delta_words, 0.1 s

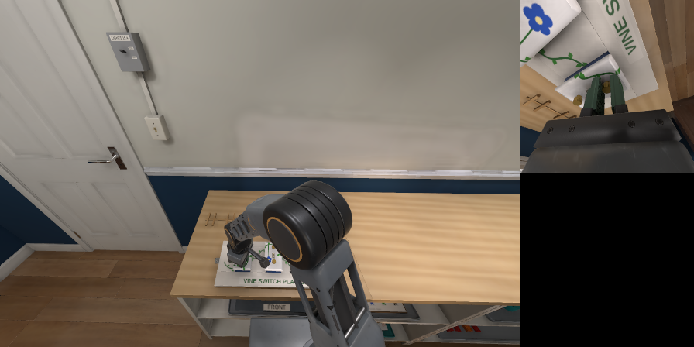R -69 658 329, 0 100 0, -40 0 -92, 13. Base. Camera 731, 0 60 80, 100 0 0

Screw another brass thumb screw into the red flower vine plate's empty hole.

R right 1 down 2 tipaway 0 close 13 B500500500
